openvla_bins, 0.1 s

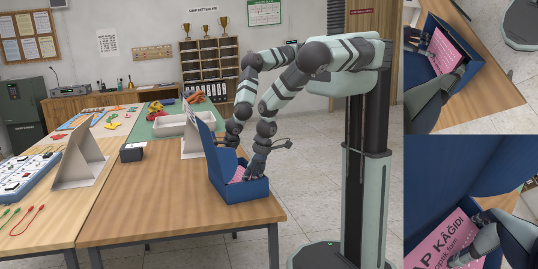R 106 142 1341, 10 99 5, -25 -2 97, 80, tips 13 -11 103, 17 82 106, 3 82 107, -11 90 102. L 206 176 1120, 8 94 -32, 39 -33 -86, 26, tips 45 -89 60, 22 -120 82, 4 -135 77, -15 -121 82. Base. Camera 1355, -10 -96 -27

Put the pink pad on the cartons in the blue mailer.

128 128 128 128 128 128 250 128 128 128 128 129 128 128 129 128 128 128 128 128 128 128 128 128 128 103 128 128 128 128 128 128 128 128 128 128 128 128 128 128 128
